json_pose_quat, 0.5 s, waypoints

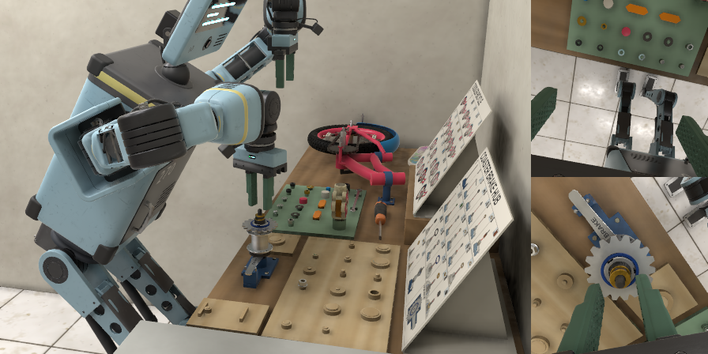R 392 -196 159, 0 0 -100, -91 41 0, 30. L 354 213 354, 0 0 -100, 0 -100 0, 110. Base. Camera 715 -1389 627, -24 92 -32, 97 25 -1
{"right": {"position": [0.392, -0.196, 0.159], "rotation": [0.001, -0.542, 0.840, 0.001], "gripper": 0.030}, "left": {"position": [0.354, 0.213, 0.354], "rotation": [0.000, -1.000, -0.001, 0.000], "gripper": 0.110}, "base": [0.000, 0.000, 0.000]}

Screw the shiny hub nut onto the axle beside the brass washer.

{"right": {"position": [0.427, -0.223, 0.156], "rotation": [0.002, -0.650, 0.760, 0.002]}}
